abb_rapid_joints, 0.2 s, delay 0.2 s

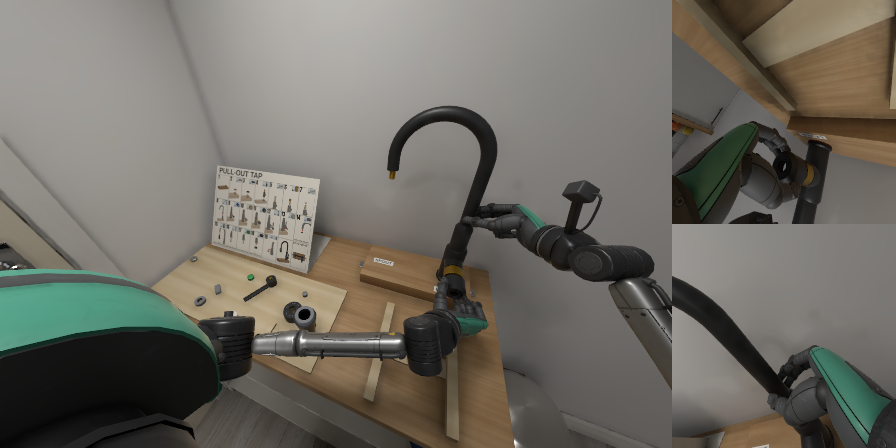R joints 44 19 -32 92 46 -43 66, 629 23 1034, 15 90 -40, 99 -16 1, 19, tips 23 31 123, 23 66 125, 6 64 125, -10 43 56, -22 42 51. L joints 31 27 -60 113 -15 -58 -71, 522 14 902, 98 17 0, -12 69 71, 40, tips 16 -18 124, 24 -72 125, 6 -74 125, -10 -43 56, -22 -41 51. Torso joints 270. Base. Head 32 31. Camera 119 48 1340, 67 46 -59, 53 -84 -5
T_ROB_R: MoveAbsJ [43.6,19.2,-32.3,92.1,46.4,-42.9,65.5], vmax, fine, tool0;
T_ROB_R: g_MoveTo 18.8;
T_ROB_R: Set_thumb [22.7,30.8,123.3];
T_ROB_R: Set_index [23.0,65.5,125.4];
T_ROB_R: Set_middle [5.9,63.7,124.7];
T_ROB_R: Set_ring [-9.9,43.1,56.2];
T_ROB_R: Set_little [-21.8,41.9,50.6];
T_ROB_L: MoveAbsJ [30.6,27.1,-60.3,113.4,-15.4,-58.2,-71.0], vmax, fine, tool0;
T_ROB_L: g_MoveTo 40.1;
T_ROB_L: Set_thumb [16.2,-17.8,124.3];
T_ROB_L: Set_index [23.5,-72.2,125.0];
T_ROB_L: Set_middle [6.5,-73.6,125.2];
T_ROB_L: Set_ring [-10.0,-42.9,55.6];
T_ROB_L: Set_little [-21.8,-41.4,50.7];
Set_torso [270.4];
Set_base [0.0,0.0,0.0];
Set_head [32.4,31.3];

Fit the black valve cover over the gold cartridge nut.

T_ROB_R: MoveAbsJ [43.8,19.0,-32.4,91.8,46.3,-43.2,65.9], vmax, fine, tool0;
T_ROB_R: g_MoveTo 4.0;
T_ROB_R: Set_thumb [26.8,65.8,106.3];
T_ROB_R: Set_index [20.4,47.4,119.1];
T_ROB_R: Set_middle [5.7,47.5,117.4];
T_ROB_R: Set_ring [-10.0,42.9,56.0];
T_ROB_R: Set_little [-21.4,41.9,50.5];
T_ROB_L: MoveAbsJ [31.1,28.1,-60.2,112.5,-14.3,-55.2,-71.3], vmax, fine, tool0;
T_ROB_L: g_MoveTo 25.3;
T_ROB_L: Set_thumb [16.8,-41.6,118.4];
T_ROB_L: Set_index [22.2,-61.7,122.6];
T_ROB_L: Set_middle [6.2,-61.2,121.4];
T_ROB_L: Set_ring [-10.1,-42.7,55.7];
T_ROB_L: Set_little [-21.1,-40.6,51.5];
Set_base [0.1,0.0,0.0];
